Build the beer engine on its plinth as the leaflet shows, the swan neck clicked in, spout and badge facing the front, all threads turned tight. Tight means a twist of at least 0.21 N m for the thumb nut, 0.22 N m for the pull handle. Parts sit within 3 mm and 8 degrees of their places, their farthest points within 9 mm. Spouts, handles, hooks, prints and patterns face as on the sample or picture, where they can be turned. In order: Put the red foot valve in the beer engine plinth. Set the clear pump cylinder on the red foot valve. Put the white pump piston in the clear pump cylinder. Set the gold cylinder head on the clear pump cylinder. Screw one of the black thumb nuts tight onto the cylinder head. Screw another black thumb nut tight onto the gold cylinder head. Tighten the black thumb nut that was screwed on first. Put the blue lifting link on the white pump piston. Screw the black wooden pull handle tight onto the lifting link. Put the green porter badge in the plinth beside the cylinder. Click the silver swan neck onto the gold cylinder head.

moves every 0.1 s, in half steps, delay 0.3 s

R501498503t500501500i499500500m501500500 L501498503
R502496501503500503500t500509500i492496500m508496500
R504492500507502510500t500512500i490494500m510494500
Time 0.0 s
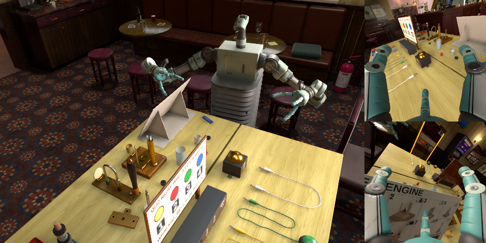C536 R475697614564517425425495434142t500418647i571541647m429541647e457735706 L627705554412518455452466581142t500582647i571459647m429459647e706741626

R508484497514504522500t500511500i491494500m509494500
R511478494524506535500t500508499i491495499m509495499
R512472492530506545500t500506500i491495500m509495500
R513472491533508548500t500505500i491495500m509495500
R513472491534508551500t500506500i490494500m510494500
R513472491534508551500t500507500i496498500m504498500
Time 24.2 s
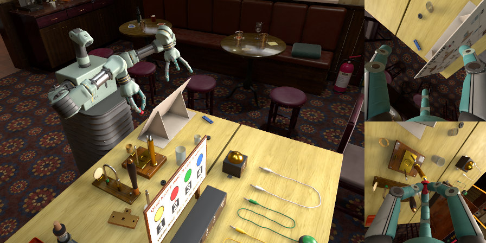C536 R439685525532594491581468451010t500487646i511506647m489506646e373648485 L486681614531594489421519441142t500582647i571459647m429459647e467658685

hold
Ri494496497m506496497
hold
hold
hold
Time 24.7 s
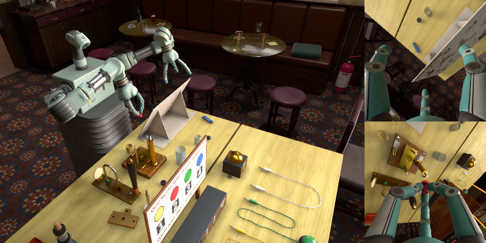C536 R438685520532594491581468452010t500487646i511506647m489506646e373648477 L485681609531594489422519441142t500582647i571459647m429459647e465658678

hold
hold
hold
hold
R497510501
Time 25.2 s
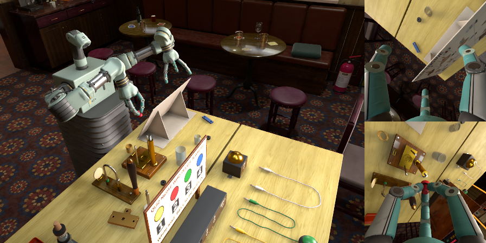C536 R438685521532594491581468452010t500487646i511506647m489506646e373648478 L485681610531594489422519441142t500582647i571459647m429459647e465658678

R496530498501500503500
R495564498
R493596497502500505500
R493628497502500505500
R493646497503502508500
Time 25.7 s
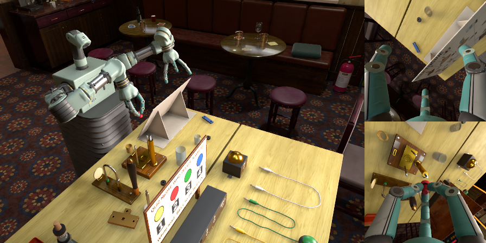C536 R438686521532594491581468452010t500487646i511506647m489506646e373649477 L485681610531594489422519441142t500582647i571459647m429459647e465658678

R494658499505502513500e516606483
R495662498506502520500e523608493
R496662498507500527500e528606502
R496660498507500532500
R496650498508500530500
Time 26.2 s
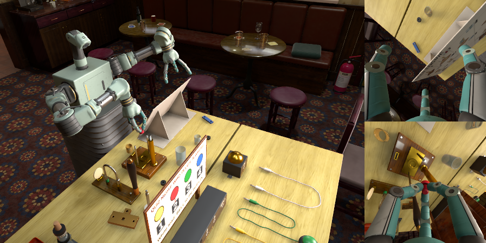C536 R437713520526596492583474450010t500487646i511506647m489506646e375663474 L485681610531594489422519441142t500582647i571459647m429459647e465658678

R496634498507500527500
R496602498504500520500
R496572500503500512500
R497540501
hold
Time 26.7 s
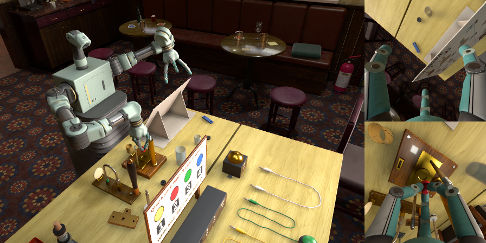C536 R437741520508600497586492449010t500487646i511506647m489506646e380682475 L485681610531594489422519441142t500582647i571459647m429459647e465658678

hold
hold
hold
R496504498
R496510498502500501500
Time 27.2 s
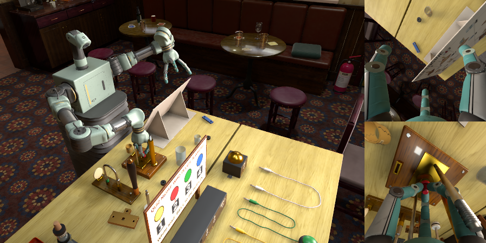C536 R437751520502600499586497449010t500487646i511506647m489506646e381687476 L485681610531594489422519441142t500582647i571459647m429459647e465658678

R495518498
R496518498
R496514498
hold
hold
hold
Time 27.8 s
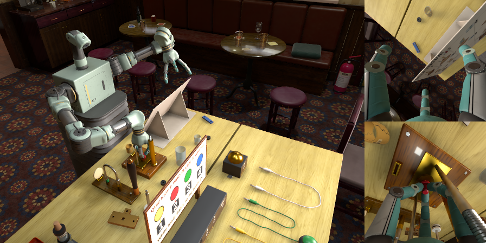C536 R436753520502600499586498449010t500487646i511506647m489506646e381689476 L485681610531594489422519441142t500582647i571459647m429459647e465658678

hold
Rt500503499i497498499m503498499
Rt500499500i500499500m500499500
Rt500498500i501501500m499501500
Rt500497500i502501500m498501500
Rt500497500i503502500m497502500
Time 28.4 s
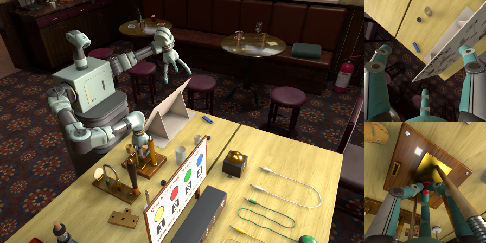C536 R436754520502600499586498449010t500487646i511506647m489506647e381689476 L485681610531594489422519441142t500582647i571459647m429459647e465658678

Rt500493500i507504500m493504500
Rt500485500i514508500m486508500
Rt500478500i519511500m481511500
Rt500475500i523513500m477513500
Rt500480500i519511500m481511500
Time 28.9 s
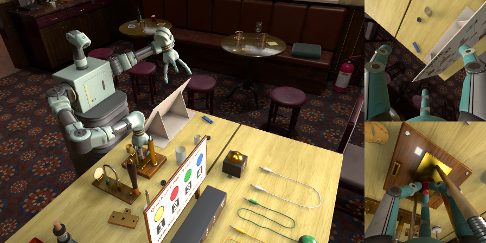C536 R436754520502600499586498449019t500482647i515509647m485508647e381689476 L485681610531594489422519441142t500582647i571459647m429459647e465658678

hold
hold
hold
hold
hold
